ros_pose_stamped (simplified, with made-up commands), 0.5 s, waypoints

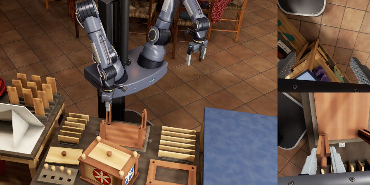R 245 -313 145, 0 0 -100, 66 -75 0, 23. L 332 240 282, 0 0 -100, 0 100 0, 110. Base. Camera 1396 -1118 1350, -59 52 -62, 63 77 4
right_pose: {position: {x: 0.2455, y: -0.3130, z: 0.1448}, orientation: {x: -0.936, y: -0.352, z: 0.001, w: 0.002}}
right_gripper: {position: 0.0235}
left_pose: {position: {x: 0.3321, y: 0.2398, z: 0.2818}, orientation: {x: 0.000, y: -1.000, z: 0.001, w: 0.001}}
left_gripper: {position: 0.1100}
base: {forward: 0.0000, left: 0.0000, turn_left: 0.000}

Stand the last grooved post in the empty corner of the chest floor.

right_pose: {position: {x: 0.2462, y: -0.3142, z: 0.1404}, orientation: {x: -0.936, y: -0.352, z: 0.001, w: 0.002}}
right_gripper: {position: 0.0000}
left_pose: {position: {x: 0.3324, y: 0.2396, z: 0.2817}, orientation: {x: 0.000, y: -1.000, z: 0.001, w: 0.001}}
base: {forward: 0.0000, left: -0.0002, turn_left: 0.001}
